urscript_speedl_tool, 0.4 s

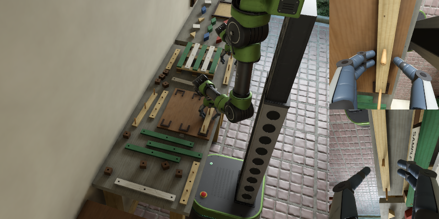R 428 1302 1777, 0 100 0, -96 0 27, 61, tips 0 -40 146, 12 38 147, -12 38 147. L 253 1351 1325, -4 100 0, 95 4 -32, 40, tips 0 29 145, 12 -28 146, -12 -28 146. Base. Camera 2231, 0 70 71, 100 0 0

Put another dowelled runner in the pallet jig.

speedl(in_tool([0.000, 0.000, 0.000, 0.00, 0.00, 0.00]), a=5) # right
rq_move(171) # right
set_thumb([0.000, 0.010, 0.000]) # right
set_index([0.000, -0.010, 0.000]) # right
set_middle([0.000, -0.010, 0.000]) # right
speedl(in_tool([0.000, 0.000, 0.000, 0.00, 0.00, 0.00]), a=5) # left
rq_move(172) # left
set_thumb([0.000, 0.000, 0.000]) # left
set_index([0.000, 0.000, 0.000]) # left
set_middle([0.000, 0.000, 0.000]) # left
set_base([0.000, 0.000, 0.000])
